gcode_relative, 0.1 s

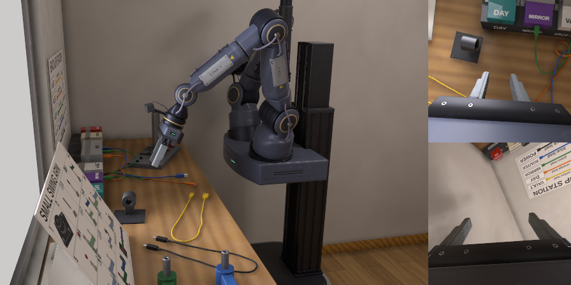R 210 -375 320, 98 -16 -14, 20 92 34, 110. L 501 304 131, 44 0 -90, 1 -100 0, 40. Base. Camera 645 1603 548, -24 -93 -27, -97 24 1

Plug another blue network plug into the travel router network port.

T1 G91 G1 X-0.3 Y0.0 Z0.1
T2 G91 G1 X-18.6 Y7.5 Z2.5 A0.0 B-0.1 C0.2 S40.0
